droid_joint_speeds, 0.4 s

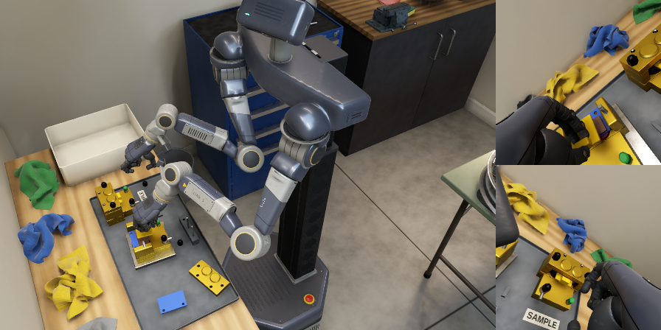R joints 106 -36 -91 121 -26 -79 -25, 440 -213 160, 2 -5 -100, 99 -15 3, 25, tips 16 19 107, 16 75 108, 6 43 74, -10 40 66, -21 39 60. L joints 16 47 -80 93 13 -83 63, 489 -14 114, 0 1 -100, -100 9 0, 7, tips 15 -36 124, 24 -57 126, 6 -58 125, -10 -42 56, -22 -42 51. Torso joints 646. Base. Camera 638 915 1272, -34 -62 -71, -88 48 0

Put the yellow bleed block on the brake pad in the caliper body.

[0.00, 0.00, 0.00, 0.00, 0.00, 0.00, 0.00, 0.74, 0.000, 0.000, 0.000, 0.000, 0.000, 0.000, 0.000, 0.000, 0.000, 0.000, 0.000, 0.000, 0.000, 0.000, 0.000, 0.00, -0.02, -0.01, -0.03, -0.02, 0.02, 0.01, 1.00, 0.000, 0.000, 0.000, 0.000, 0.000, 0.000, 0.000, 0.000, 0.000, 0.000, 0.000, 0.000, 0.000, 0.000, 0.000, 0.000, 0.000, 0.000, 0.000]
